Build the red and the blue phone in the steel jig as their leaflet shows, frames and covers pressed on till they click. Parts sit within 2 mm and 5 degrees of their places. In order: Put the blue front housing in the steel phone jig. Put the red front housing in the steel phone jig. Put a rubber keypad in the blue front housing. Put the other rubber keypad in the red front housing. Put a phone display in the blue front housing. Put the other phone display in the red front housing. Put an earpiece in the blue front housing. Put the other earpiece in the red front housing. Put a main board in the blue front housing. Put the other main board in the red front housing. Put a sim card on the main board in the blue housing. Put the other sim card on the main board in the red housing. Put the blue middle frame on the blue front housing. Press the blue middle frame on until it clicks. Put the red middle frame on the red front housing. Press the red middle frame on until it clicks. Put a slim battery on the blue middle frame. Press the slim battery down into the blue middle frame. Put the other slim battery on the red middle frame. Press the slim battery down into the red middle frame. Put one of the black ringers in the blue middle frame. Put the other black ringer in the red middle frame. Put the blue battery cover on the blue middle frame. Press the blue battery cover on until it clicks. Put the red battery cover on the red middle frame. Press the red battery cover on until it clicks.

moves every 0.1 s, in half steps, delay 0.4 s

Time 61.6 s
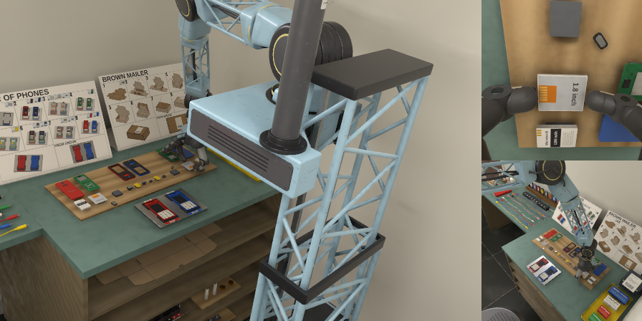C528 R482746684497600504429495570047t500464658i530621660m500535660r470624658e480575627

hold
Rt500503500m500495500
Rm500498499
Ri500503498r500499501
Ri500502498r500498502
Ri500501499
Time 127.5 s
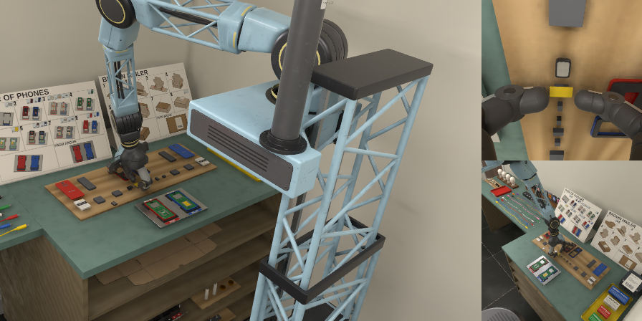C528 R439746640513598517428497570025t500475658i530619662m500523660r470624657e437573582

Rt500505500m500496500
Rt500502499m500499499
Ri500505496m500499499r500499501
Rt500502500i500506495m500498500r500500499
Rt500499500i500505496m500499500r500499500
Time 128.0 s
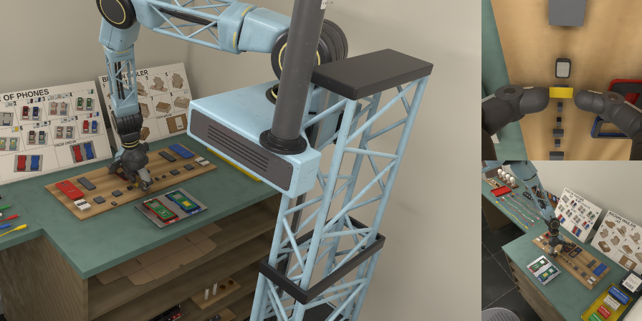C528 R439746640513598517428497570025t500475658i530619662m500523660r470624657e437573582

Ri500502498
R500500500t500501500i500502498m500499500r500503497
Rt500501500i500501499
Rt500501500i500499501r500505496
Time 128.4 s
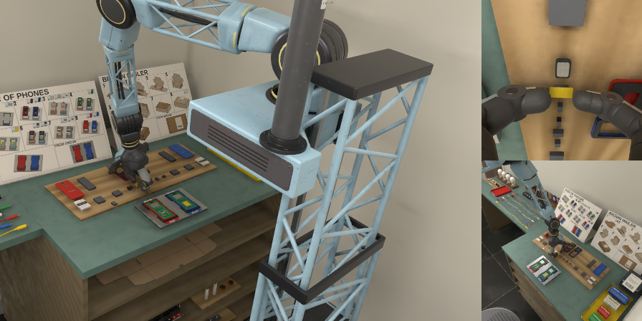C528 R439746640513598517428497570020t500478657i530622659m500521660r470623659e437573582

Ri500497502r500504497
Rt500502500i500501499m500498500r500505496
Rt500501500i500500499m500499500r500502498
Ri500500501
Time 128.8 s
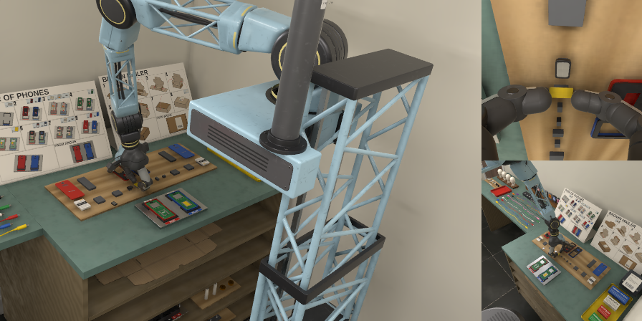C528 R439746640513598517428497570018t500478658i530624657m500519660r470620661e437573582

hold
Ri500498502r500501499
hold
hold
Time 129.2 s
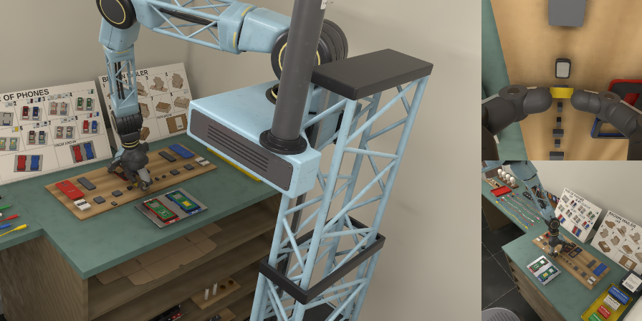C528 R439746640513598517428497570018t500478658i530623658m500519660r470622660e437573582

R500486500i500499501r500502498
R502472496
R509464487499500502500
R522464471
R538468452497502501500m500499499
R550472436496504500500
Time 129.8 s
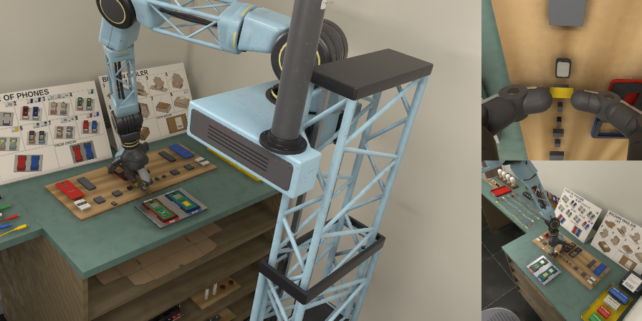C528 R439744640513598517428497570018t500478658i530621660m500519660r470620662e437570582

R558482426
R559490424497502501500
R559500423496502500500
R559504424495502502500m500499500
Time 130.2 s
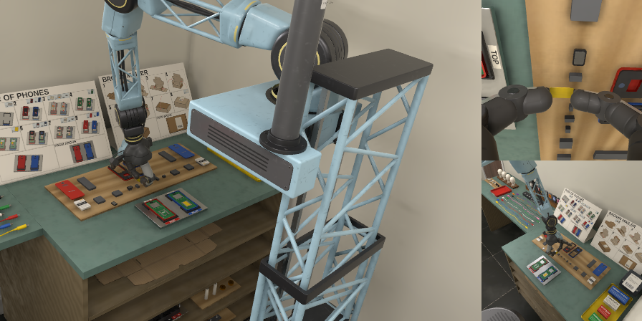C528 R445737632512598516429497570017t500478658i530620661m500519660r470619662e440559584

R558512426495502502500
R556520430
R544526444496502500500
R528526463
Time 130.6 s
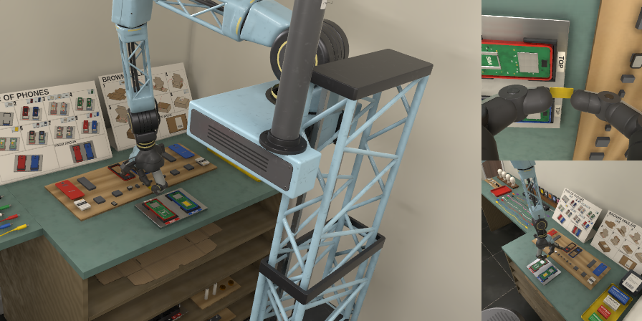C528 R457736617511598514430498571018t500478658i530620661m500519660r470619662e444553590

R514518482
hold
hold
hold
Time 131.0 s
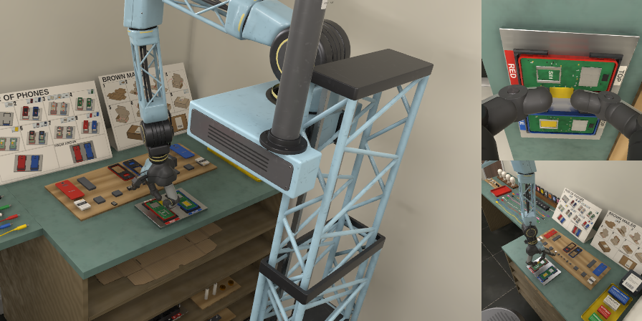C528 R467740603511599512431499572017t500478658i530620661m500519660r470619662e448557596

R499510502
R497518501
R498518499499498502500
R500510500
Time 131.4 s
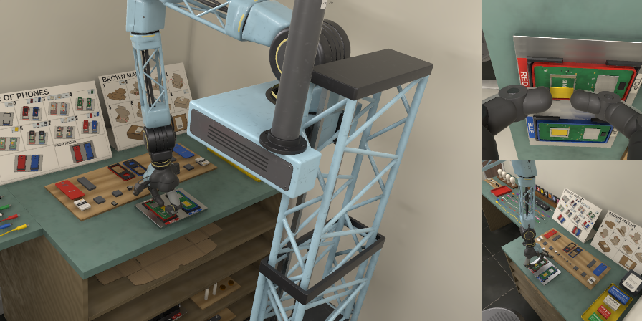C528 R468741602511599511431499572017t500478658i530620661m500519660r470619662e448558597

R502506501
hold
hold
hold
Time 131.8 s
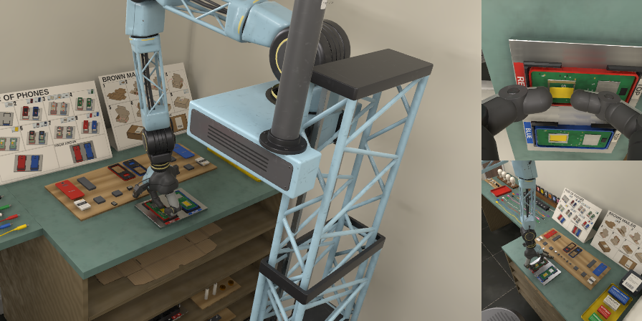C528 R468744602510599511431499572017t500478658i530620661m500519660r470619662e449561598

hold
Rr500502498
Rm500499500r500501500
Rt500499500m500501500
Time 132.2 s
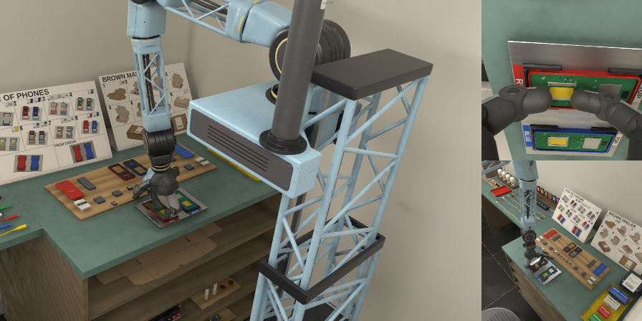C528 R468745602510599511430499572017t500478658i530620661m500519660r470619662e449561598

Rr500501499
Rt500498500m500502500r500500501
Rt500497500i500502498m500504500r500503497
Ri500503497m500503500r500504497
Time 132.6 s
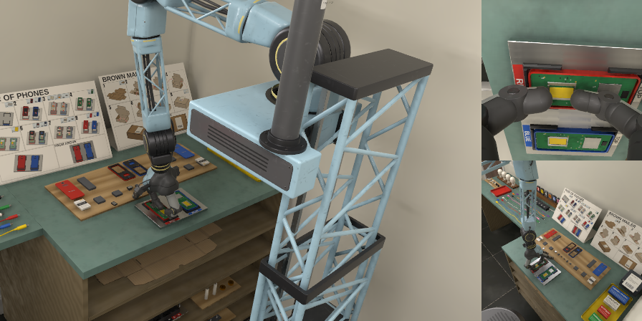C528 R468745602510599511430499572018t500478658i530620661m500519660r470618663e449561598

Ri500503497
Ri500503498r500508493
Rr500505496
Rr500504496
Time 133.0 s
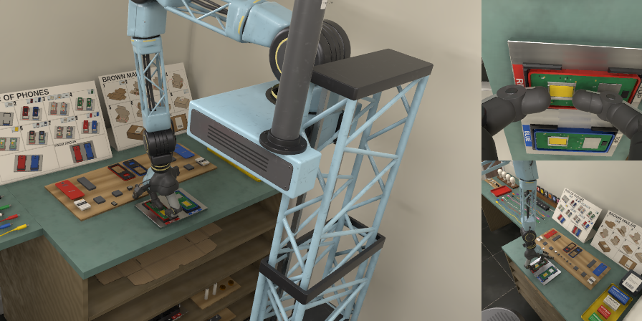C528 R468745602510599511430499572023t500476658i530622659m500522660r470617663e449561598

hold
hold
R500488500t500497500m500503500
R498476504500498500500t500493500m500507500
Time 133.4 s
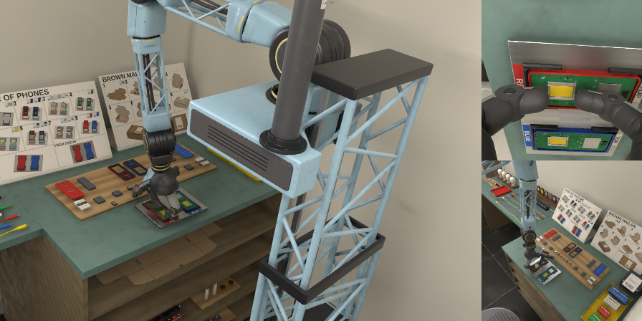C528 R468745602510599511430499572024t500475658i530625657m500523660r470623658e449561598

R490468520500486500500t500490500m500510500
R482468540499470502500
R469468565498454504500
R461474586496444504500
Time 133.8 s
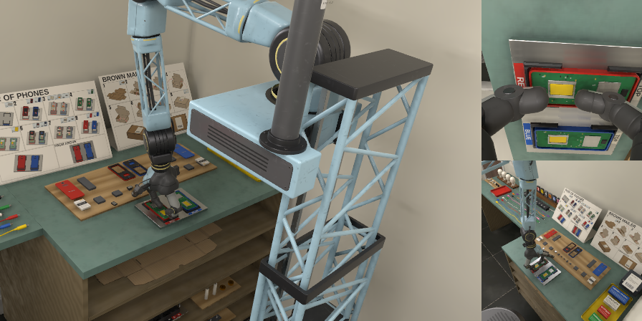C528 R468743602510599511430499571029t500473658i530624657m500525660r470625657e449559598

R456480596496440504500
R453486597496438504500
R453492597496438504500
R453496597494438504500
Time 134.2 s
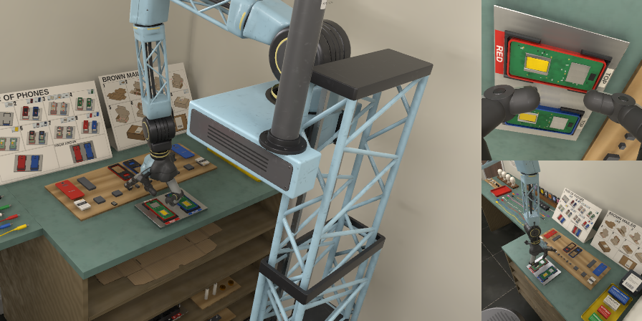C528 R461736614504599512412498547044t500465657i530624657m500533660r470625657e453552601

R455498598495438502500
R452502599495440502500
R450504598495440502500
R452508599495440502500
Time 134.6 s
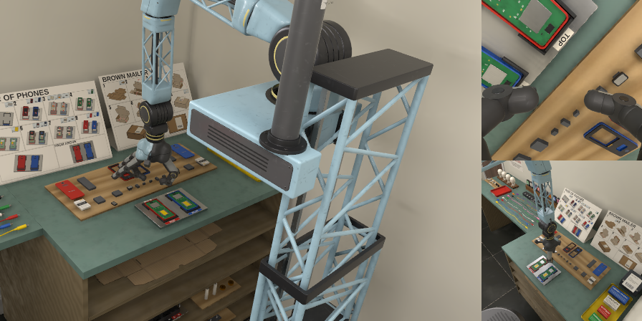C528 R451734634498600508400498504045t500465658i530624657m500533660r470625657e463551611

R453514597495438502500
R455520594495440502500e561576544
R462522575496452500500
R473524549497466501500
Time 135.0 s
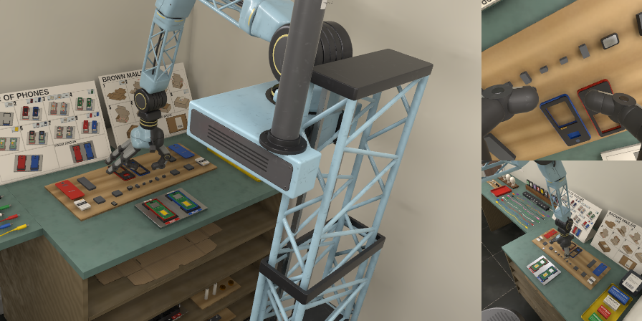C528 R441735655496600503408497460045t500465658i530624657m500533660r470625657e477559623

R486516522499482502500
R496506507
hold
hold
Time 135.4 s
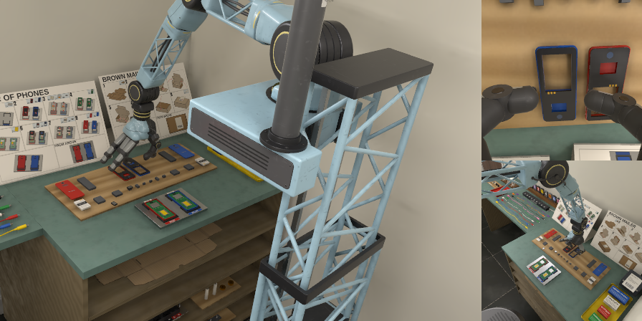C528 R434740670497600497428496431045t500465658i530624657m500533660r470625657e486575630

R502516501
R501530503
R502532501
R500520500
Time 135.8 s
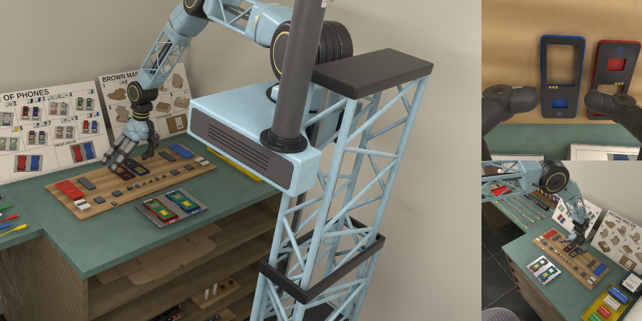C528 R433740671496600497430495429045t500465658i530624657m500533660r470625657e487576630

R500510500
R500508500
hold
hold
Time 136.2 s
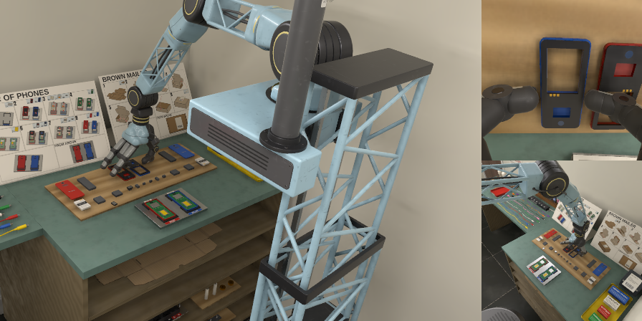C528 R433746672496600497430495429045t500465658i530624657m500533660r470625657e487582630

hold
Rm500498500
Rt500503500m500495500
Rm500495500
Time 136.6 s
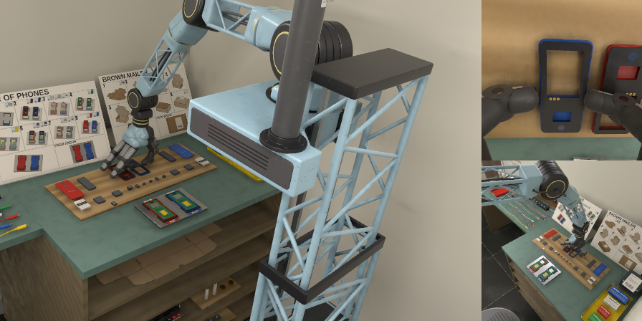C528 R433747672496600497430495429045t500465658i530624657m500533660r470625657e486583630

Rt500503500m500495500
Rm500498499
Ri500499501r500497503
Ri500498502r500496504
Ri500497502r500495504
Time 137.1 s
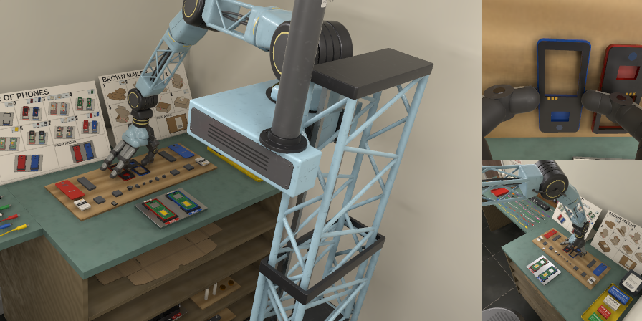C528 R433747672496600497430495429041t500466658i530624657m500530661r470625657e486583630

Ri500497502
hold
Ri500497502r500499501
R500498500
R500486500
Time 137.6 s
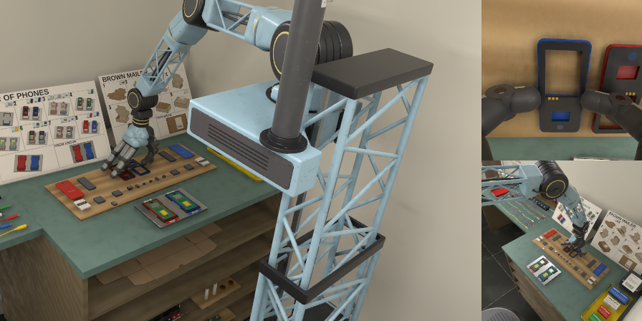C528 R433747672496600497430495429040t500467658i530622660m500530660r470620661e486583630

R502472496
R514462485
R531460469
R551462448
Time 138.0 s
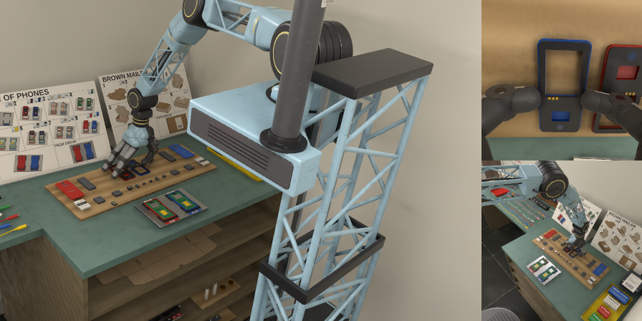C528 R433746672496600497430495429040t500467658i530618662m500530660r470619662e486582630

R567466431
R578476421498502499500
R579484419
R579492419
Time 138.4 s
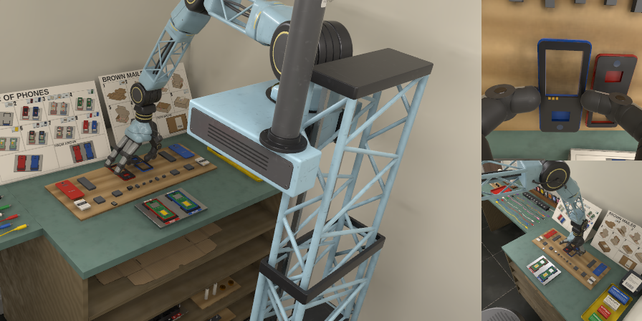C528 R439738666495600498430495429040t500467658i530618662m500530660r470618662e488569631

R577496418499502497500
R579502419
R580508417
R579514419
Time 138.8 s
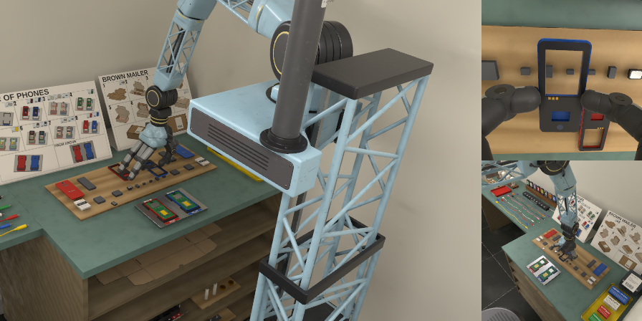C528 R455734649495600498429495430040t500467658i530618662m500530660r470618662e489555630

R575520424498502499500
R560524439
R541526458
R520518479
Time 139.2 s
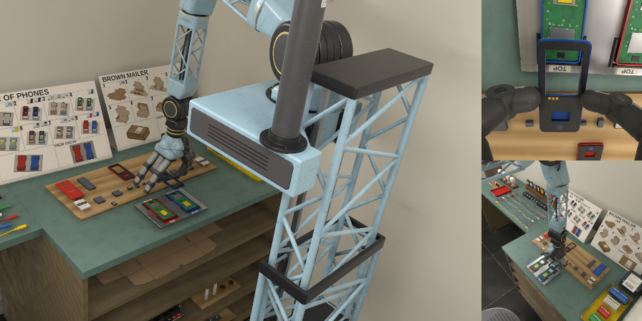C528 R472736632496600498428496430040t500467658i530618662m500530660r470618662e485551627

hold
hold
hold
R500508500
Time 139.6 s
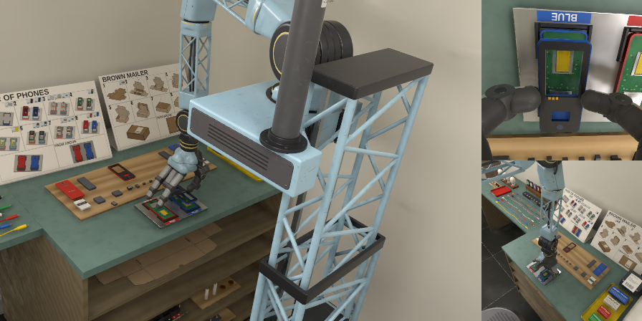C528 R481741623496600497428495431040t500467658i530618662m500530660r470618662e483556627

R500518500
R500518500
R499510502
R500504500502500501500
hold
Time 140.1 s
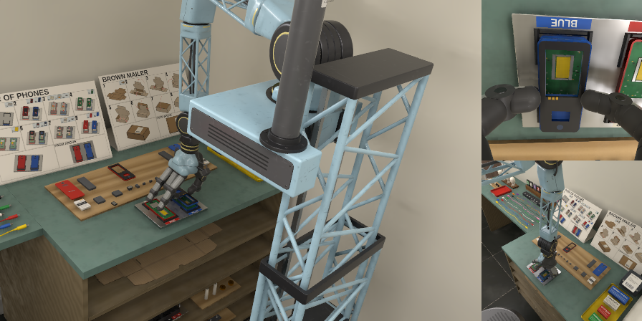C528 R481742623496600497428495431040t500467658i530618662m500530660r470618662e482558627

hold
hold
Rt500501500m500499500
R500500500t500499500m500501500
